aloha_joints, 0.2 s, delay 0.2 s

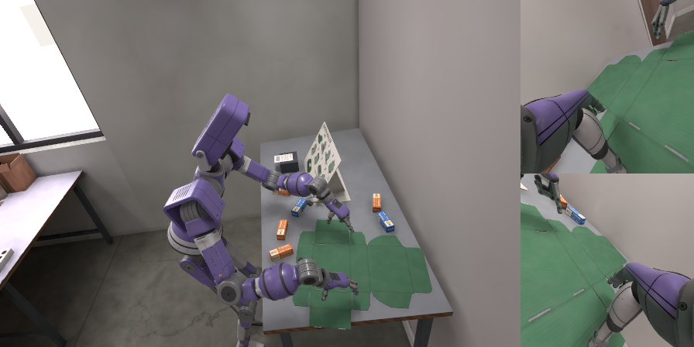R joints 43 31 -8 94 43 -73 -16, 549 -264 78, 3 -1 -100, 91 42 2, 96, tips 15 -12 123, 21 106 124, 4 106 126, -13 107 122. L joints 53 21 -33 95 29 -73 8, 559 85 78, 3 1 -100, -90 44 -2, 72, tips 15 12 123, 15 -105 124, 6 -43 76, -10 -40 68. Torso joints 467. Base. Camera 591 -1043 1226, -24 78 -58, 97 18 -17
[0.930, 0.367, -0.578, 1.662, 0.501, -1.268, 0.143, 0.75, 0.015, 0.012, 0.123, 0.015, -0.105, 0.124, 0.006, -0.043, 0.076, -0.010, -0.040, 0.068, 0.750, 0.535, -0.135, 1.635, 0.753, -1.279, -0.280, 1.00, 0.015, -0.012, 0.123, 0.021, 0.106, 0.124, 0.004, 0.106, 0.126, -0.013, 0.107, 0.122, 0.467, 0.000, 0.000, 0.000]

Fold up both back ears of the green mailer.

[0.930, 0.367, -0.578, 1.661, 0.501, -1.268, 0.143, 0.75, 0.015, 0.012, 0.123, 0.015, -0.106, 0.124, 0.006, -0.043, 0.074, -0.010, -0.040, 0.066, 0.750, 0.535, -0.136, 1.634, 0.753, -1.279, -0.280, 0.81, 0.015, -0.012, 0.123, 0.016, 0.106, 0.124, 0.005, 0.051, 0.097, -0.012, 0.053, 0.102, 0.467, 0.000, 0.000, 0.000]
